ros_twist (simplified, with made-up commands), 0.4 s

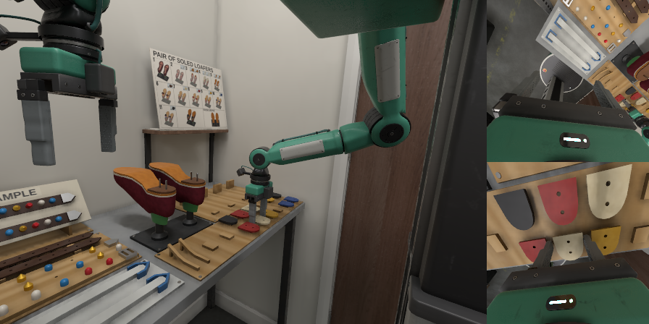R 349 -340 21, 0 1 -100, 2 -100 -1, 62. L 340 193 301, 0 0 -100, 50 -86 0, 110. Base. Camera -37 343 353, 55 -82 -18, -83 -56 5

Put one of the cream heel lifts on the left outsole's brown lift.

right_twist: {linear: {x: 0.000, y: -0.001, z: 0.001}, angular: {x: 0.00, y: 0.00, z: 0.00}}
right_gripper: {position: 0.045}
left_twist: {linear: {x: 0.000, y: 0.000, z: 0.000}, angular: {x: 0.00, y: 0.00, z: 0.00}}
left_gripper: {position: 0.110}
cmd_vel: {linear: {x: 0.000, y: 0.000}, angular: {z: 0.000}}
